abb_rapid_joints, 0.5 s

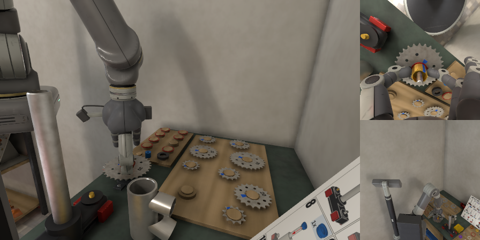R joints 78 22 41 138 -34 33 -104, 339 -217 50, 0 3 -100, 19 98 4, 32, tips 0 -30 158, 30 111 167, 0 25 161, -30 111 167. Torso joints 722. Camera 259 -678 320, 43 85 -31, 90 -44 4
MoveAbsJ [77.9,21.5,40.6,138.2,-34.0,32.8,-103.8], vmax, fine, tool0;
g_MoveTo 32.2;
Set_thumb [0.0,-30.2,157.9];
Set_index [30.3,111.2,167.4];
Set_middle [0.0,25.3,160.5];
Set_ring [-30.3,111.2,167.4];
Set_torso [721.9];

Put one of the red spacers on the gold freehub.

MoveAbsJ [76.9,22.2,39.6,138.2,-34.9,31.9,-102.6], vmax, fine, tool0;
g_MoveTo 34.5;
Set_thumb [0.0,-31.8,158.0];
Set_index [30.3,110.8,167.7];
Set_middle [0.0,26.9,160.4];
Set_ring [-30.3,110.9,167.7];
